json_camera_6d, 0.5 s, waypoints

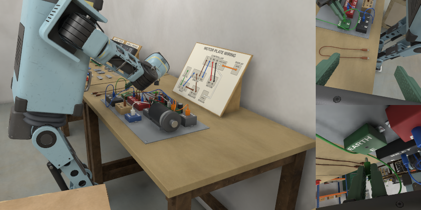R -158 -102 1542, -77 59 25, -4 35 -94, 10. L -397 -328 1632, 32 89 -33, -88 16 -44, 99. Base. Camera 518, 0 -94 -35
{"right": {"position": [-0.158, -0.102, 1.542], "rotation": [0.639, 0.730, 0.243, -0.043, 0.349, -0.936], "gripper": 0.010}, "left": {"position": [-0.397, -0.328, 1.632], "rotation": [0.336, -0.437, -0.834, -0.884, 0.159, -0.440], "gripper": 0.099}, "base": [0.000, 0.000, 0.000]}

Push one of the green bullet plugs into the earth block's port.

{"right": {"position": [-0.152, -0.097, 1.535], "rotation": [0.639, 0.729, 0.243, -0.041, 0.348, -0.937], "gripper": 0.005}, "left": {"position": [-0.397, -0.328, 1.632], "rotation": [0.336, -0.436, -0.835, -0.884, 0.159, -0.439], "gripper": 0.099}, "base": [0.000, 0.000, 0.000]}
